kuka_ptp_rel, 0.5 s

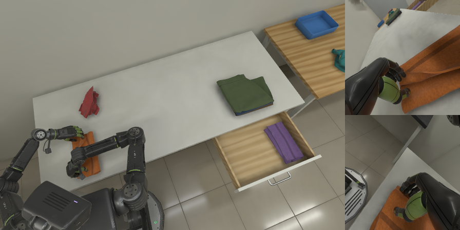R joints 69 16 -86 112 71 -67 3, 306 83 839, -2 -14 -99, -4 99 -14, 42, tips 15 18 124, 21 75 125, 4 75 125, -13 73 122, -28 75 110. L joints 65 33 -70 77 106 -61 -58, 521 71 839, 1 -16 -99, -4 99 -16, 27, tips 16 -27 124, 21 -72 125, 4 -68 125, -13 -72 122, -29 -75 109. Torso joints 376. Base. Camera -84 -364 2066, 41 -13 -90, -33 -94 -2

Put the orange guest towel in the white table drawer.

R: PTP_REL {A1 -3.57, A2 5.20, A3 1.81, A4 3.16, A5 -1.20, A6 6.67, A7 -3.28}
R: GRIP(40.0)
R: SET_index({index_x 0.2, index_y -1.1, index_z 0.2})
R: SET_little({little_x 0.8, little_y 1.0, little_z -0.7})
L: PTP_REL {A1 4.04, A2 -2.08, A3 -3.78, A4 0.60, A5 -5.53, A6 -2.70, A7 6.90}
L: GRIP(39.9)
L: SET_thumb({thumb_x -0.6, thumb_y 1.9, thumb_z -0.2})
L: SET_index({index_x -0.1, index_y -1.1, index_z 0.2})
L: SET_middle({middle_x 0.0, middle_y -4.6, middle_z 0.3})
